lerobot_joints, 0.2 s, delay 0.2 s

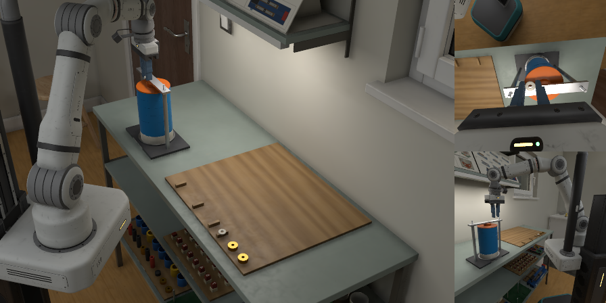R joints -87 26 82 0 72 43, 87 573 281, 0 0 -100, -70 71 0, 21. Torso joints 531. Base. Camera 764 -1030 1099, -20 81 -54, 97 25 0
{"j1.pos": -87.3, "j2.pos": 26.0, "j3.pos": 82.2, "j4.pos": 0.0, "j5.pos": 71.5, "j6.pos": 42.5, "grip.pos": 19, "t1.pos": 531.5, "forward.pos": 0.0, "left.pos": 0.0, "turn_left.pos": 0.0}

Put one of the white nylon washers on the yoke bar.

{"j1.pos": -92.0, "j2.pos": 39.6, "j3.pos": 57.3, "j4.pos": 0.1, "j5.pos": 82.5, "j6.pos": 47.2, "grip.pos": 0, "t1.pos": 531.4, "forward.pos": 0.0, "left.pos": 0.0, "turn_left.pos": 0.0}
